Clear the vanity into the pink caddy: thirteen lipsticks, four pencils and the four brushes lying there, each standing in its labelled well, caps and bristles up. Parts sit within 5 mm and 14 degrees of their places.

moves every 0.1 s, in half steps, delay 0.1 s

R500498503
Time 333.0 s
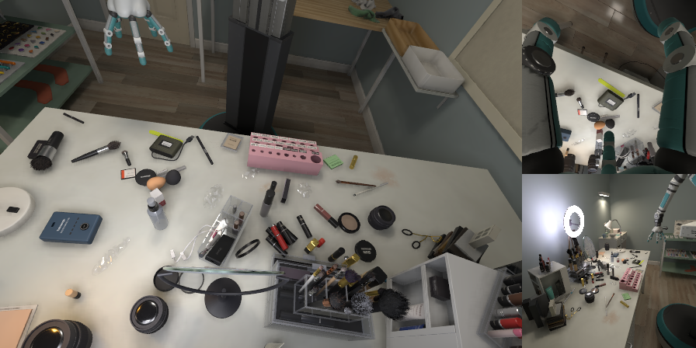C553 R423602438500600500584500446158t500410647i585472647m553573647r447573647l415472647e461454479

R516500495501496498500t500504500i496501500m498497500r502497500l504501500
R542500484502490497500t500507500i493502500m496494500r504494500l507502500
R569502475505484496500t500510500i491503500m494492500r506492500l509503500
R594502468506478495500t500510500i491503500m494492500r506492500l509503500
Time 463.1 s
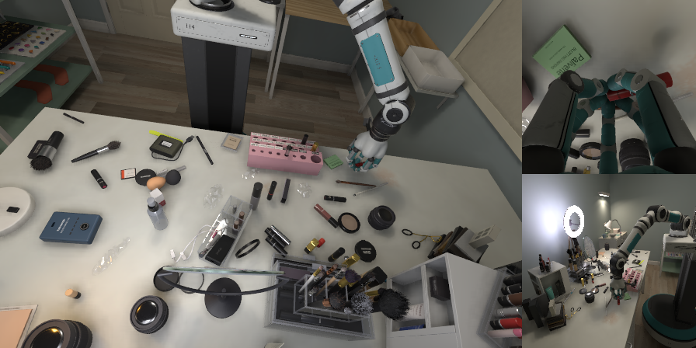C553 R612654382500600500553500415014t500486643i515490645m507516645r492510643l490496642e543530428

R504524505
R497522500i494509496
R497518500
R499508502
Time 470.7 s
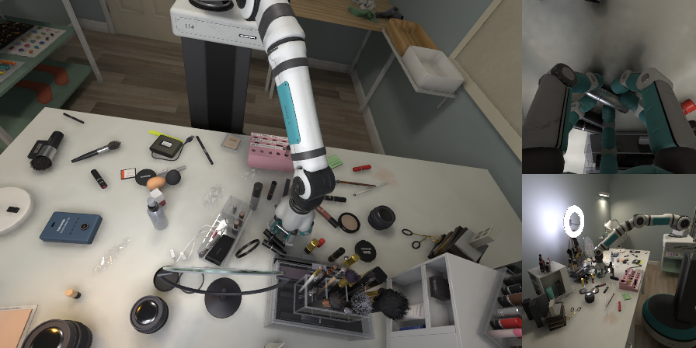C553 R545661320500600500550500413030t500476644i516495641m516516644r486519645l476493645e510542398

hold
hold
R499482502
R500464503500498500500
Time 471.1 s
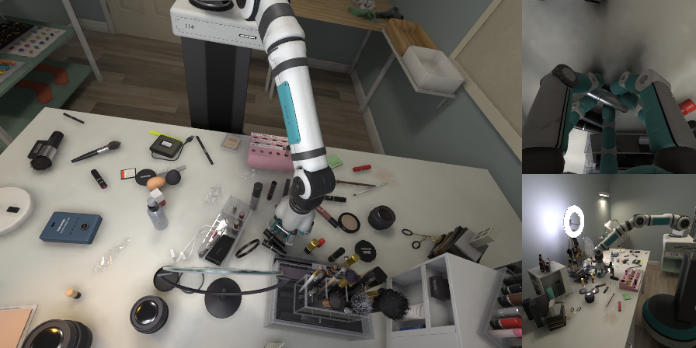C553 R545661320500600500550500413029t500477645i515495642m515515644r486518645l477494645e510542398

R506456509500486500500
R514460518500468500500
R524472528498442499500
R531490536498426499500
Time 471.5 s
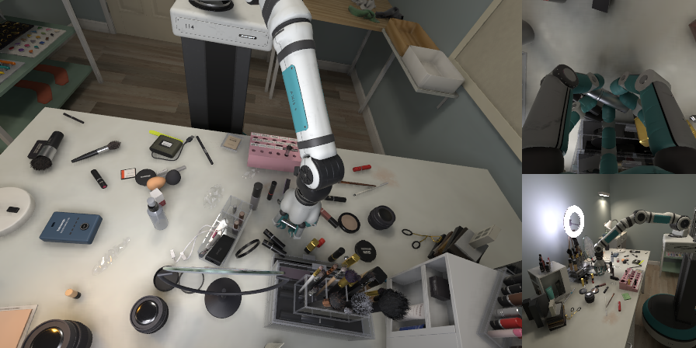C553 R547653322500600500565500424029t500477645i515495642m515515644r486518645l477494645e510535399

R528510533500436500500
R519524524500454500500
R508528513501476498500
R501524506
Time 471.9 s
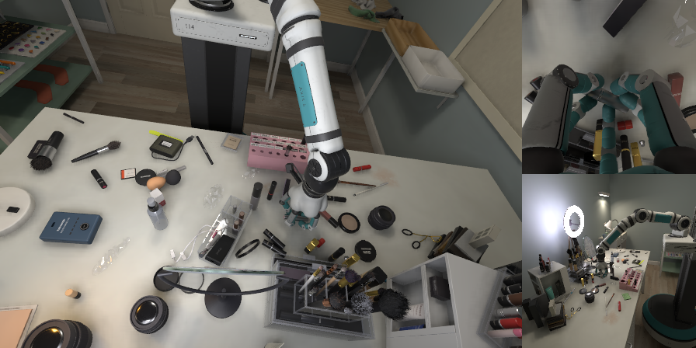C553 R553656328500600499591500458029t500477645i515495642m515515644r486518645l477494645e514533402

R499520502
R499514502
R499508502
hold
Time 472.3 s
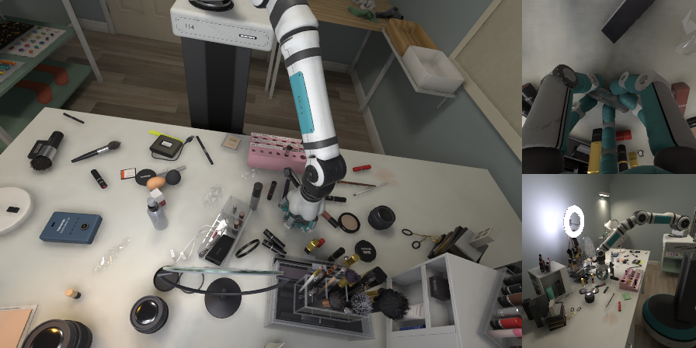C553 R553661328501600500591499459029t500477645i515495642m515515644r486518645l477494645e514537401

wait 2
Rm494497497
Rt500501499i504498502m496501499r503497498l505500498
Rt500495500i511496503m501507501r498504500l497498500
Rt500491501i515495504m504511502r494508501l492496501
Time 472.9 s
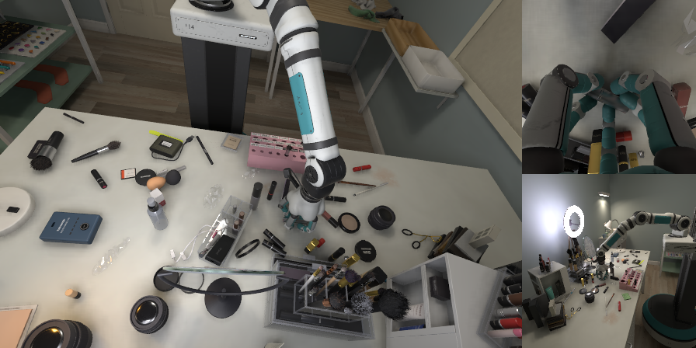C553 R553661328501600500591499459030t500476645i517495643m516515644r486518645l476494645e514537401

Rt500490502i513496504m504512503r494509502l492496502
Ri508498502m503510502
Rt500496501m501504501r498503501
Ri502499500
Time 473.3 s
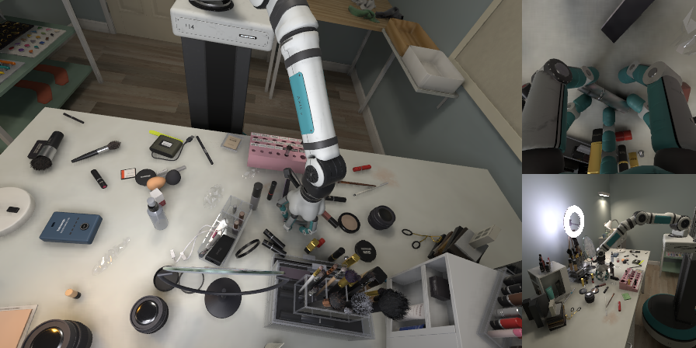C553 R553661328501600500591499459051t500467647i531490647m519527647r480527647l469490647e514537401

Rt500498500l497499500
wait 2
R496476502m500499500
R491454496500502503500t500502500i496501499m498496499r503497499l503501499
R475452484505510506500t500506498i492503497m495492497r506493497l509503497
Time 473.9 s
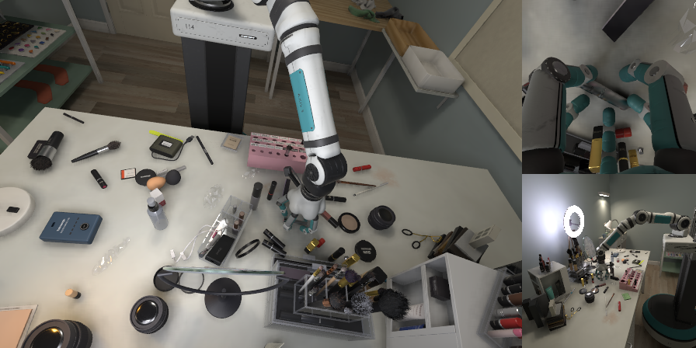C553 R553657328501600500591499459052t500465647i532489646m519527647r480527647l467489646e514535401

R456462472513518512500t500501500i499500500m500499500r501499500l501500500
R436466465516530519500t500500501m500501500r499500500
R426466465515540524500t500502500i498501500m498498500r501498500l502501500
R438470476512538521500t500501500i501500501m501502501r499502501l500500501
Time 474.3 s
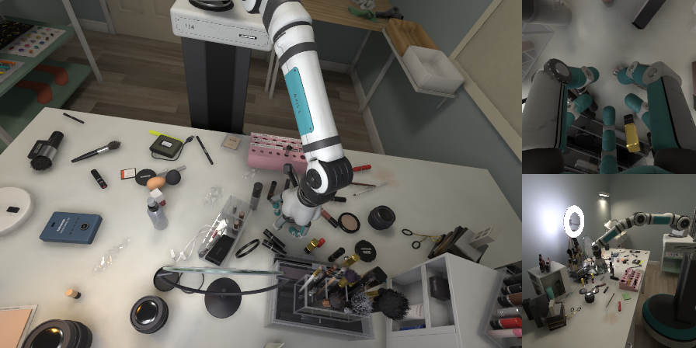C553 R542649321490599510581514443046t500467647i529490646m518524646r482524646l470490646e510539399

R454478488506530515500
R475488496501518508500
R492494501500506503500r499501500
Ri501500500
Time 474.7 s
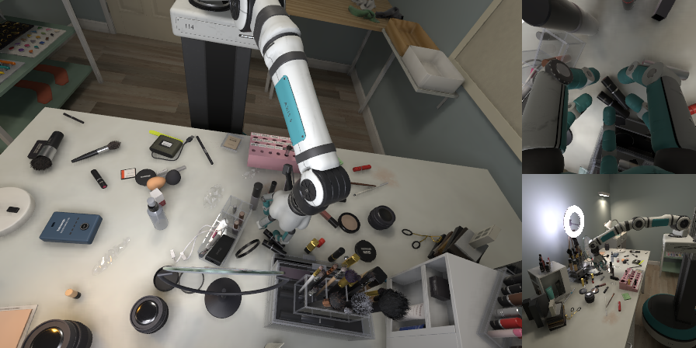C553 R533645318483597517567524430047t500468646i529490647m518525647r482526647l470490647e507548396

hold
R500500503498500499500t500498500i502499500m501502500r499501500l498499500
R507508498491504488500t500496500i504499500m502503500r498503500l496499500
R514518491483512480500m502503500
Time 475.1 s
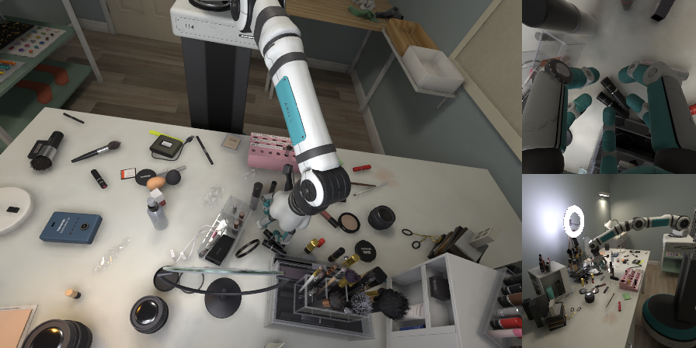C553 R534646318485598516567522429049t500467646i531490647m519526647r481526646l469490647e507548396

R516528489477528478500
R517536490477538478500r499501500
R511540496485528486500
R503538500494512495500
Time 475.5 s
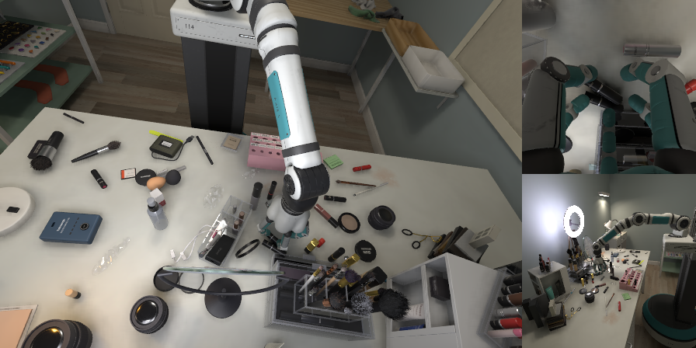C553 R539653315502600502553501415055t500464646i534489647m521529647r479529646l466489647e505539396

R499524502
R499504502
R503498510
R511498516
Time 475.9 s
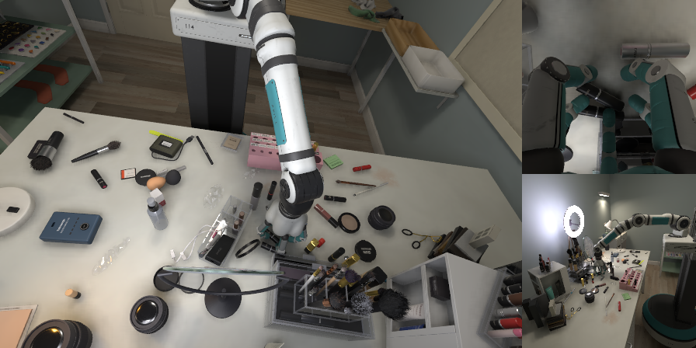C553 R539658315503600500550499414055t500464646i534489647m521529647r479528646l466489647e505541396

R514498518
R512498517
R502500504
R490506493
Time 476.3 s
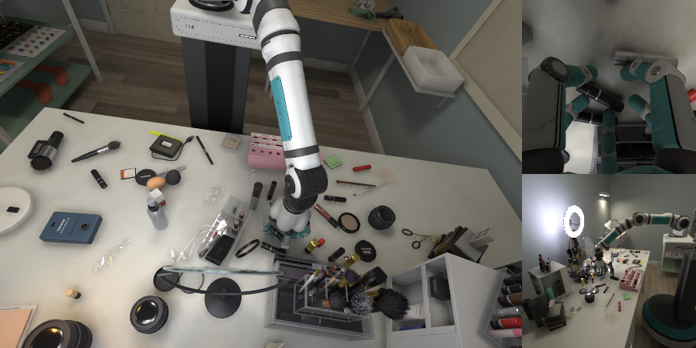C553 R542658318503600500550499414055t500464646i534489647m521529647r479529646l466489647e507539397

R486512492
R492512497t500501500i498500500m499498500r501499500l502500500
R497506500t500504500i495501500m497495500r503496500l505501500
Rt500508500i492502500m495493500r504494500l508503500
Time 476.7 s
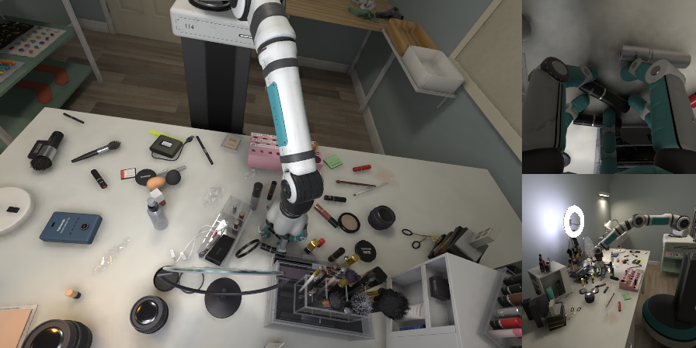C553 R540660316503600500551499414051t500466646i532490647m520527647r481527646l468489646e506543396

Rt500510500i490503500m494491500r505492500l510504500
Rt500510500i495502500m497495500r505492500l509504500
Rt500504500i495502499m496495499r502496500l501501500
Rt500503500i498501500m498498499r501499500l501500500
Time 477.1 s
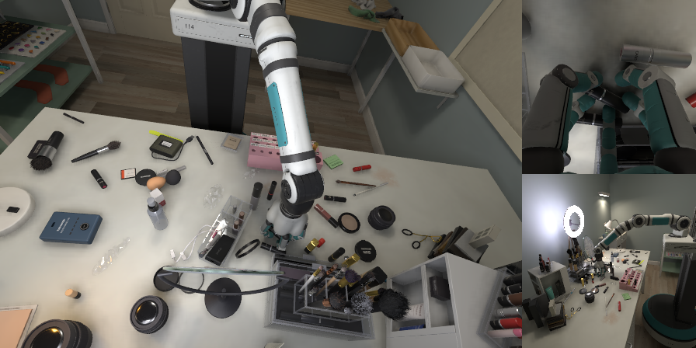C553 R540660316502600500551499414036t500475647i524492647m516521647r485521647l475492647e506543396

Rt500503498i495502498m495495497r503496497l505501498
Rt500506497i491503496m493492495r506492495l510503496
Rt500508496i489503495m491490494r508490494l513504494
hold
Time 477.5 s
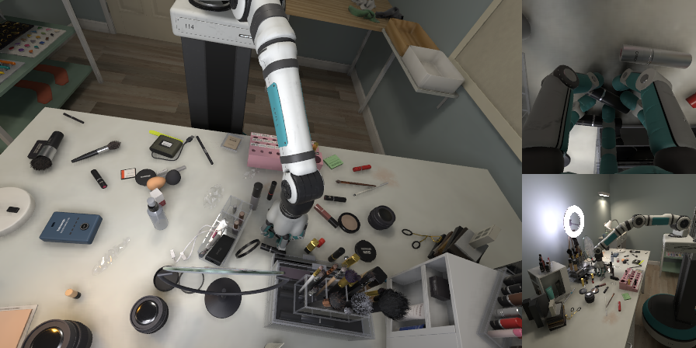C553 R540661316503600500551499414030t500476646i517494644m515516645r485519646l476493646e506543396

Ri496501498
R499500502
hold
hold
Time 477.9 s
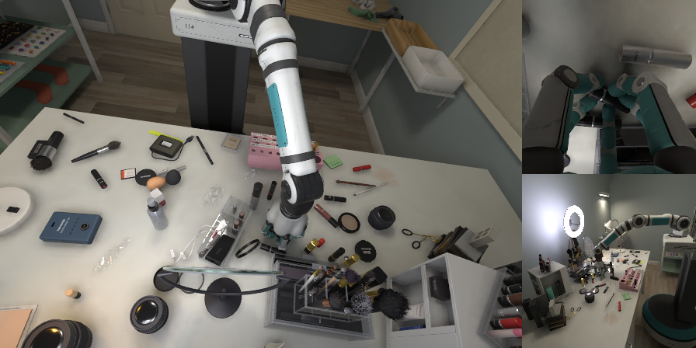C553 R540661316503600500551499414027t500477646i512496641m514512644r487518645l477494645e506543396

R499482502
R499462504
R496442509
R491428518
